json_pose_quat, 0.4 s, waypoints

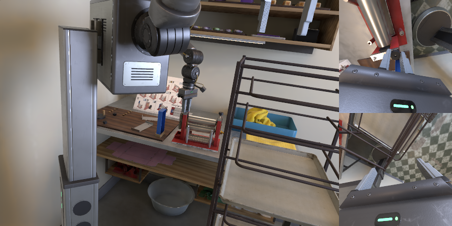R 300 -414 1451, 0 0 -100, 0 -100 0, 110. L 480 242 1014, 0 0 -100, -95 -33 -1, 25. Base. Camera -226 -862 1423, 46 83 -32, 89 -45 10
{"right": {"position": [0.300, -0.414, 1.451], "rotation": [0.000, -1.000, 0.000, 0.000], "gripper": 0.110}, "left": {"position": [0.480, 0.242, 1.014], "rotation": [0.002, -0.814, 0.581, -0.001], "gripper": 0.025}, "base": [0.000, 0.000, 0.000]}

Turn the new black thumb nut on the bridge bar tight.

{"right": {"position": [0.300, -0.414, 1.450]}, "left": {"position": [0.481, 0.243, 1.014], "rotation": [0.003, -0.812, 0.584, -0.001], "gripper": 0.040}}
